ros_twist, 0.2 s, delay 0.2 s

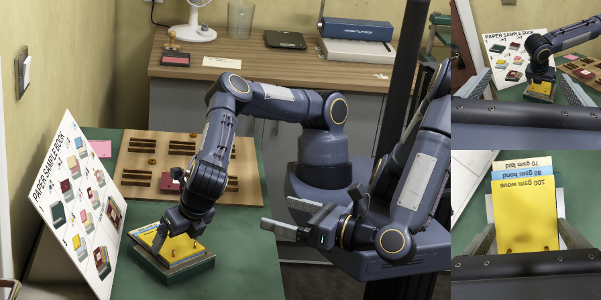R 537 86 61, 15 -38 -91, -93 -38 0, 99. L 405 327 270, 69 -72 -7, -72 -68 -9, 110. Base. Camera 920 1366 966, -32 -84 -44, -95 31 9

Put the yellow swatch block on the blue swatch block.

right_twist: {linear: {x: -0.002, y: -0.001, z: 0.000}, angular: {x: 0.00, y: 0.00, z: 0.00}}
right_gripper: {position: 0.110}
left_twist: {linear: {x: 0.000, y: 0.000, z: 0.000}, angular: {x: 0.00, y: 0.00, z: 0.00}}
left_gripper: {position: 0.110}
cmd_vel: {linear: {x: 0.000, y: 0.000}, angular: {z: 0.00}}
